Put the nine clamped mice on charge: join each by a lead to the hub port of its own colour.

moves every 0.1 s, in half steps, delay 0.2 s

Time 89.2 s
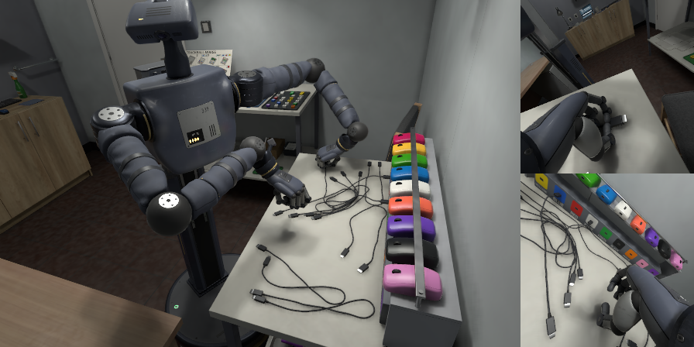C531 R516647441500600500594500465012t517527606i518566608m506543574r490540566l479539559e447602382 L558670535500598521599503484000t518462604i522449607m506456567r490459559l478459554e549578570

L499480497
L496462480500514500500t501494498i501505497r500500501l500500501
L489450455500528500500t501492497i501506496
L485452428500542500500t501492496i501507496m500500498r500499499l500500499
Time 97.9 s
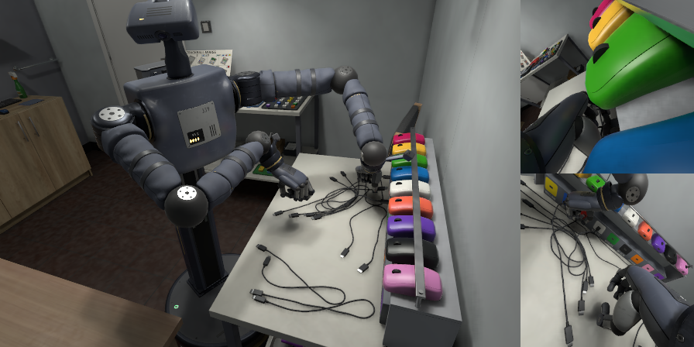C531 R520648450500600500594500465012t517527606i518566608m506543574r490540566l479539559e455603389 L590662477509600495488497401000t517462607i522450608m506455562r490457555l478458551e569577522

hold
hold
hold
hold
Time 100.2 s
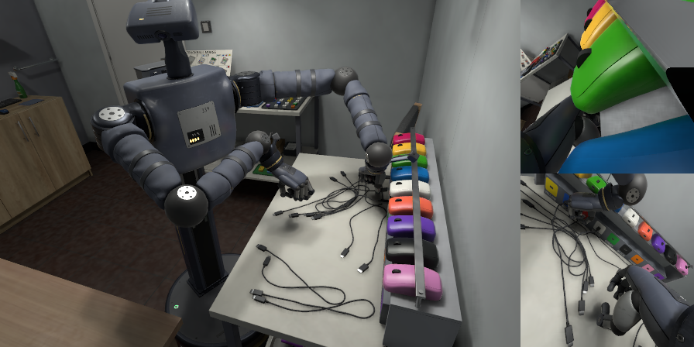C531 R520647450500600500594500465012t517527606i518566608m506543574r490540566l479539559e455603389 L592663476508600496488497401000t515462607i519449608m506455563r490457557l478459552e569577520

L503488497r500501503
L504488495502498501500
L504488495
L504490495
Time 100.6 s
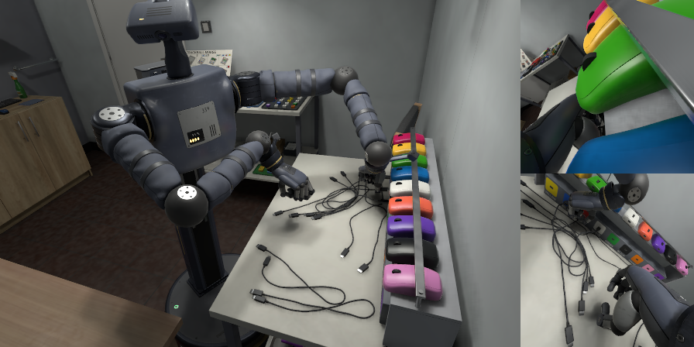C531 R520647450500600500594500465012t517527606i518566608m506543574r490540566l479539559e455603389 L592661476509600496488497401000t515462607i519449608m507457569r490459561l479460555e569577520

L505494497501500498500
hold
Lt503493496i501507496
hold
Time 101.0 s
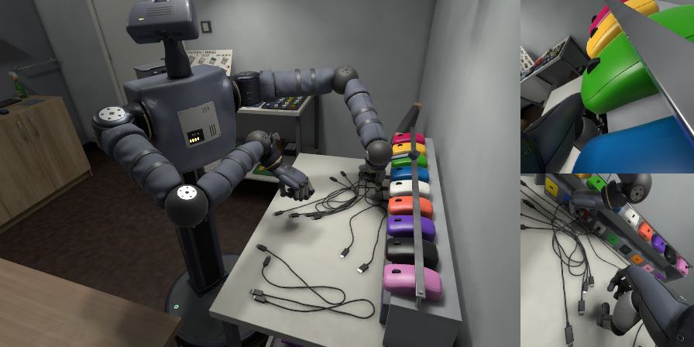C531 R520647450500600500594500465012t517527606i518566608m506543574r490540566l479539559e455603389 L591660476509600498489499401000t515462607i519449608m507457569r490459562l479460556e569576519

L505498497t504492495i502508495
L506496495
Lt504491494i502509494m500499499r500500499l500500499
L506496494
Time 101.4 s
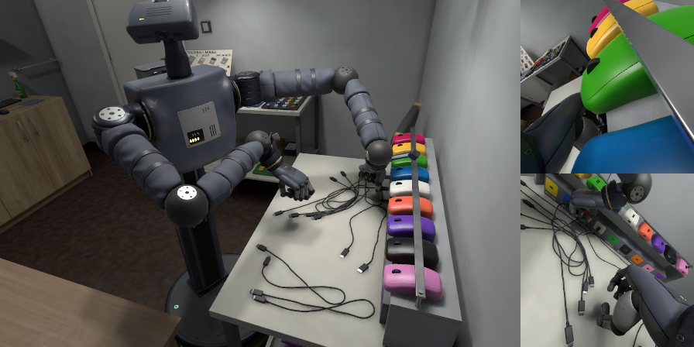C531 R520647450500600500594500465012t517527606i518566608m506543574r490540566l479539559e455603389 L592660476509600498489499401000t515462607i519449609m507457569r490459562l479460556e569576519

L509496492t503490493i502510493
L513496493t504489493m500500499r500499499
L512498495t504488493i502511492
hold
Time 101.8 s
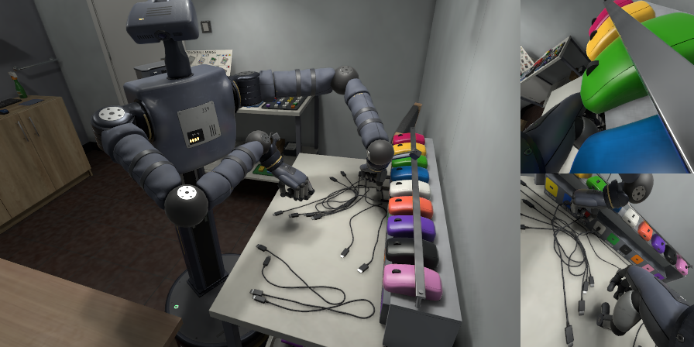C531 R520647450500600500594500465012t517527606i518566608m506543574r490540566l479539559e455603389 L592659475509600498489499401000t515462607i520449608m507456568r490459561l478460555e569576519

Lt504488492i502512491m500500499r500500499l500499499
hold
Lt505486492i503513491m500500499r500500498l500499499
R503500497t500496500i499504499
R511500478501500504500t498488501i498512499 L503500499t505492494i502507493m500500501r500500501l501501501
R522498457502500507500t497486509i497520512e486494485 L500500500t504501498i500495498m500500502r500500503l500500502
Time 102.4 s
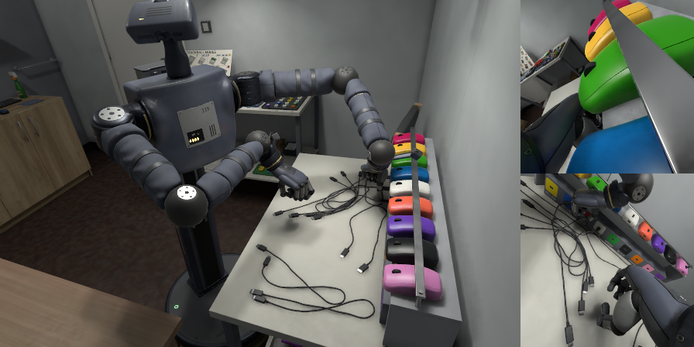C531 R520647450500600500594500465012t517527606i518566608m506543574r490540566l479539559e455603389 L593659474509600498489499401000t514461607i519449608m507456566r490458559l478459554e569576518

R535498436503500509500t498483516i498519518e481490479 L499500502t503509500i498487499m500500507r500501504l501502504
R543498417505500512500t501486515e484482478 L497496503t503510501i498486500
R550494407506500514500t501490509e488478479 L481488509t502510502i499490501m499500505r500500502l501501503
R552494401507500517500t502497503i501501501e495478488 L465478512t501505500r500500502
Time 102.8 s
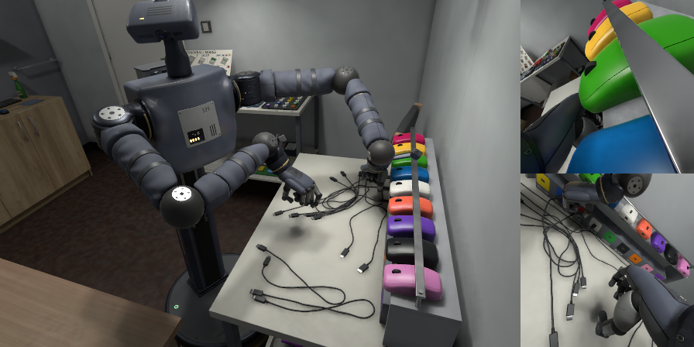C531 R524647442495600501593505465037t515513616i514587620m506543574r490540566l479539559e452601386 L593659474509600497489499401000t516464606i519444606m507456569r490459561l478460556e569576518

R553494399507500517500t499499501e504476495 L459472517t500501500m500500501r500500502l500500502
R553494399506500514500t499499500i500501500e511480504 L459472517r500500502
R551496405504500514500 L474484511r500500502
R547498412504500514500
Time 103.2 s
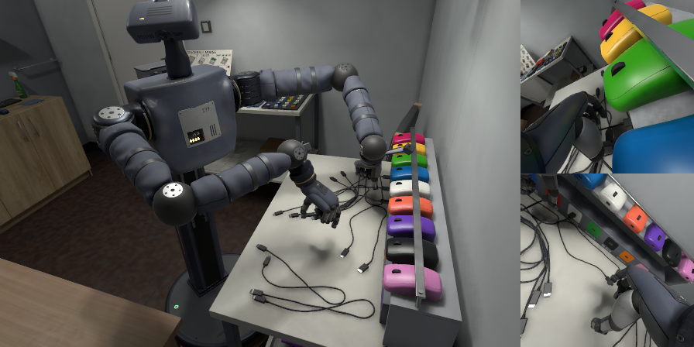C531 R535646421483598506592518465048t516504625i515591625m506543574r490540566l479539559e451596383 L586655477510600497489498401012t518473607i518434607m506456574r490459564l479461559e569574523

R537498428503500509500 Lr500501501
R528498446502500507500 L500500500
R513498471501500504500
R503498490
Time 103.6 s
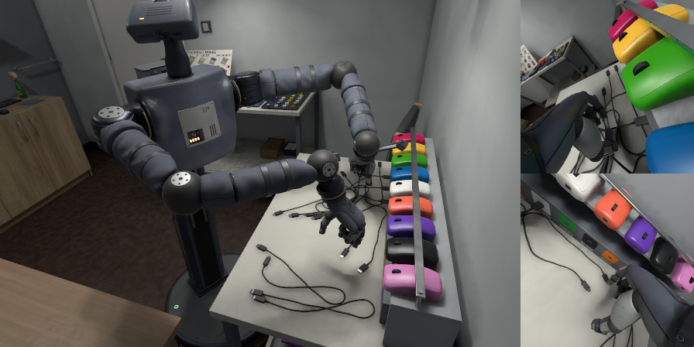C531 R545645402473596510590529466050t515502624i515591625m506543574r490540566l479539559e457592387 L583653478509600497489498401012t518472607i518434607m506456574r490459566l479461560e568573525

hold
hold
hold
hold
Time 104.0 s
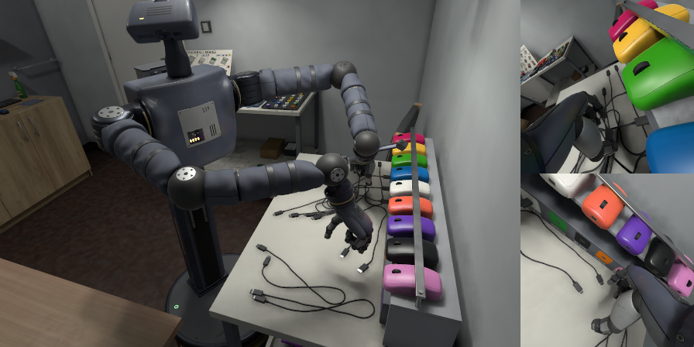C531 R546645398471595511589531467050t515502624i515591625m506543574r490540566l479539559e459591389 L583653478509600497489499401012t518472607i518434607m506456574r490460566l479461560e568573525

hold
R510510503e510488507
R519524506e520484517
R519538506
R513548504
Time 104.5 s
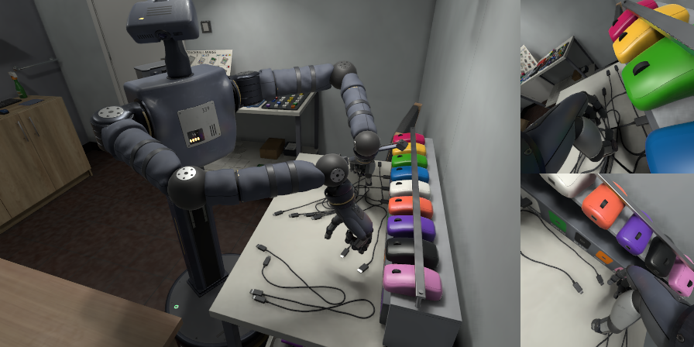C531 R547646399471595511589531467050t515502624i515591625m506543574r490540566l479539559e460590390 L583653478509600498489499401012t518472607i518434607m506456574r490460566l479461560e568573525

R506548502
R500538500
R500524500
R500516500
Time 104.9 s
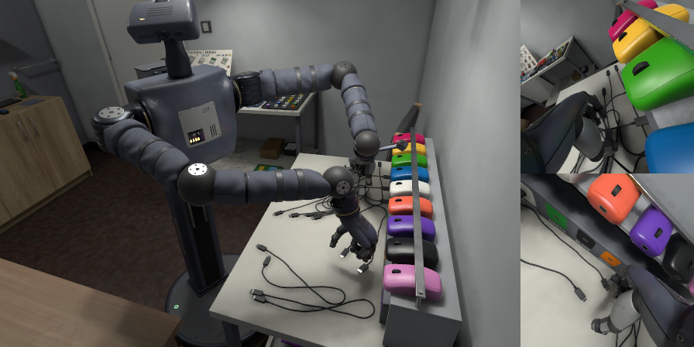C531 R550656400471595511589531467050t515502624i515591625m506543574r490540566l479539559e463592394 L583653478509600497489499401012t518472607i518434607m506456574r490460566l479461560e568573525

R500514500
R498514499
hold
hold
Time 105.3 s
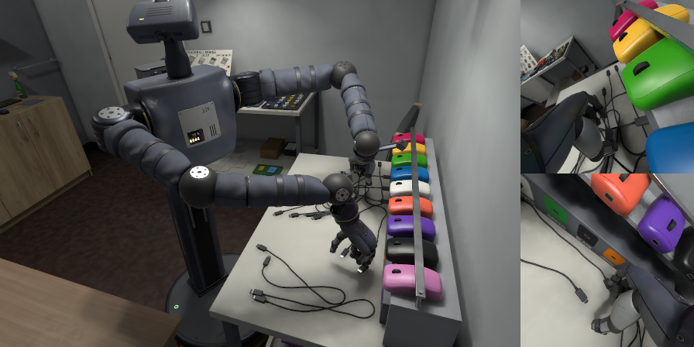C531 R551659400472595511589530467049t515502624i515590625m506543574r490540566l479539559e463594395 L583653478509600497489498401012t518472607i518434607m506456574r490460566l479461560e568573525

Ri501502500
hold
Ri501503500
R492512500i501504500
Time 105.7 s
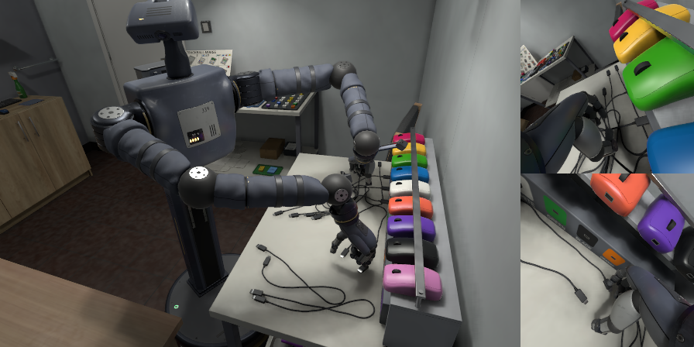C531 R551659399473596510590529466049t515502624i515589625m506543574r490540566l479539559e463595395 L583653478509600497489498401012t518472607i518434607m506456574r490460566l479461560e568573525

R486512498 L503500499
R484512497
R483514495
R483514493
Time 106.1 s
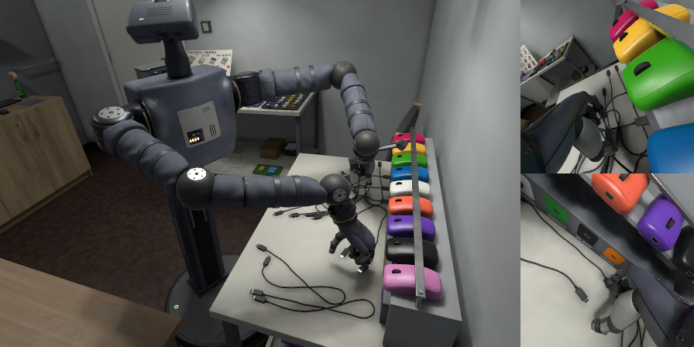C531 R550659400473596510590529467051t515502624i515593625m506543574r490540566l479539559e462595393 L583653478509600497489498401012t518472607i518434607m506456574r490460566l479461560e568573525

R481514494
R481514494i499498500
R481514494i499497500
R483514495i499496500
